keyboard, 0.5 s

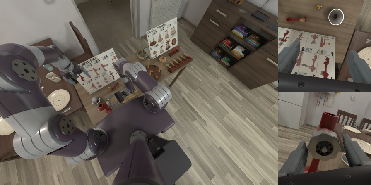R -251 762 198, -83 1 -56, -50 -46 73, 70. L -392 552 312, 0 100 0, -83 0 -56, 94. Base. Camera 911, 0 93 36, 100 0 0

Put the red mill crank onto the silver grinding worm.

R> d28 r9 w18 L> d19 f37 w17 q1 x40
